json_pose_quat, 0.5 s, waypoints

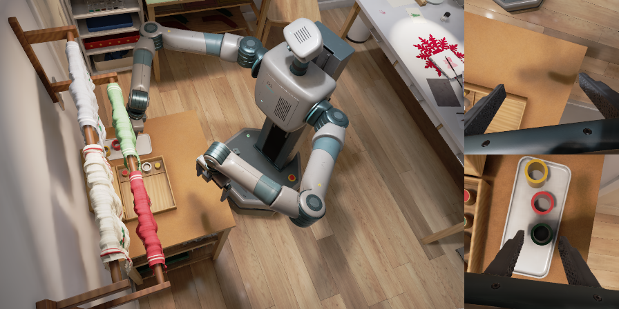R 650 -365 63, 23 -10 -97, -40 -92 0, 60. L 578 92 212, 0 0 -100, 0 100 0, 128. Base. Camera 983 412 1448, -40 -26 -88, -72 68 13
{"right": {"position": [0.650, -0.365, 0.063], "rotation": [0.027, 0.970, -0.204, 0.126], "gripper": 0.060}, "left": {"position": [0.578, 0.092, 0.212], "rotation": [0.001, 0.000, -1.000, -0.001], "gripper": 0.128}, "base": [0.000, 0.000, 0.000]}

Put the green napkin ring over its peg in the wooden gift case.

{"right": {"position": [0.655, -0.368, 0.041], "rotation": [0.028, 0.970, -0.204, 0.126]}}
